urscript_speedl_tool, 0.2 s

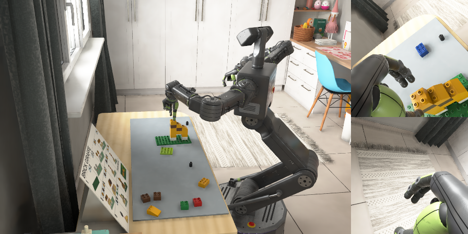R 406 821 2447, -1 100 -2, -80 0 60, 50, tips 15 14 124, 24 79 125, 6 79 126, -10 40 66, -21 39 60. L -1 754 1726, 1 100 0, 16 0 -99, 46, tips 15 -16 124, 23 -77 125, 6 -77 124, -9 -41 58, -22 -39 53. Base. Camera 911, 1 40 92, 100 -1 0

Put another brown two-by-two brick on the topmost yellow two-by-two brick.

speedl(in_tool([0.000, 0.000, 0.000, 0.00, 0.00, 0.00]), a=5) # right
rq_move(124) # right
set_thumb([0.000, 0.000, 0.000]) # right
set_index([0.000, 0.000, 0.000]) # right
set_middle([0.000, 0.000, 0.000]) # right
set_ring([0.000, 0.000, 0.000]) # right
set_little([0.000, 0.000, 0.000]) # right
speedl(in_tool([0.001, -0.002, -0.092, 0.00, 0.00, 0.00]), a=5) # left
rq_move(125) # left
set_thumb([0.000, 0.000, 0.000]) # left
set_index([0.000, 0.000, 0.000]) # left
set_middle([0.002, 0.004, 0.005]) # left
set_ring([0.000, -0.002, 0.007]) # left
set_little([0.000, -0.002, 0.005]) # left
set_base([0.000, 0.000, 0.00])
